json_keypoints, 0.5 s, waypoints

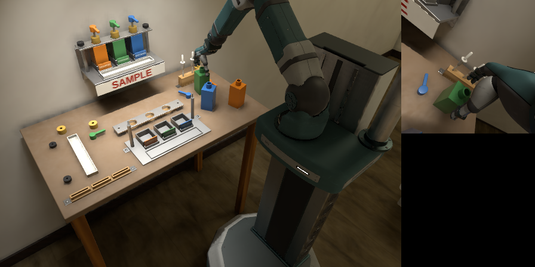R -74 -631 969, -4 0 -100, -17 -98 0, 85, tips 15 -3 125, 21 96 125, 4 96 125. Base. Camera 718 364 1720, -46 -58 -67, -79 61 2
{"arm": {"points": [-69.6, -631.8, 1089.2, -65.4, -579.7, 969.1, -83.6, -682.8, 969.4], "thumb": [15.0, -3.4, 124.8], "index": [21.0, 96.1, 125.4], "middle": [3.9, 96.4, 125.2]}, "base": [0.0, 0.0, 0.000]}

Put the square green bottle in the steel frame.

{"arm": {"points": [-67.8, -631.1, 1058.7, -66.7, -585.7, 938.9, -81.2, -674.6, 938.9], "thumb": [15.2, 1.9, 123.9], "index": [20.9, 86.3, 125.4], "middle": [4.0, 86.7, 125.2]}, "base": [0.8, 0.0, 0.000]}
